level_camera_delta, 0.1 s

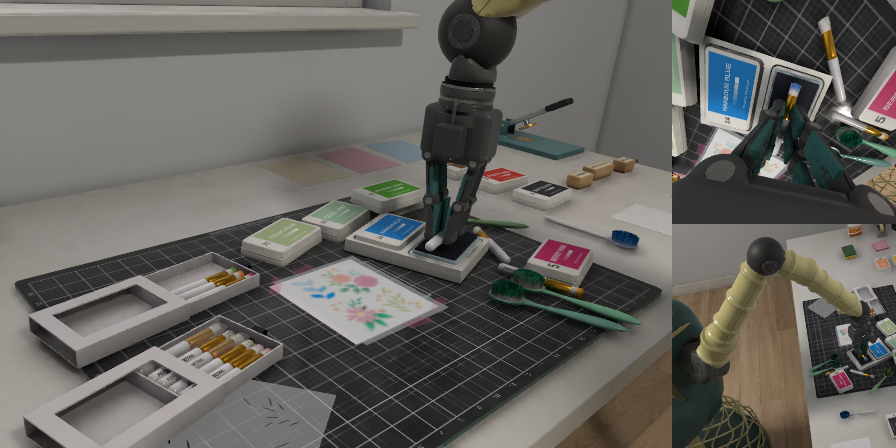R 155 285 710, -3 100 -5, 87 0 -50, 11. Camera 343, 2 38 92, 100 -6 0

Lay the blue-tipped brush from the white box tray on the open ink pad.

R500504500500500500490
